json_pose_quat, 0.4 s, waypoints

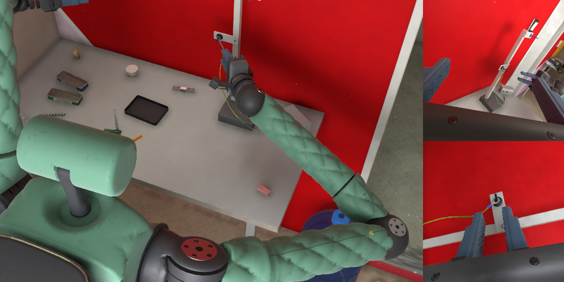R 779 -32 305, 74 67 -7, 10 -1 99, 24. L 709 392 469, 64 -77 -7, -74 -64 20, 110. Camera -444 -505 1423, 61 26 -75, 39 -92 0
{"right": {"position": [0.779, -0.032, 0.305], "rotation": [0.252, 0.323, 0.655, 0.635], "gripper": 0.024}, "left": {"position": [0.709, 0.392, 0.469], "rotation": [0.350, 0.691, -0.243, 0.585], "gripper": 0.110}}

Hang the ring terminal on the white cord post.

{"right": {"position": [0.736, -0.040, 0.306], "rotation": [0.252, 0.322, 0.656, 0.635]}, "left": {"position": [0.709, 0.391, 0.469]}}
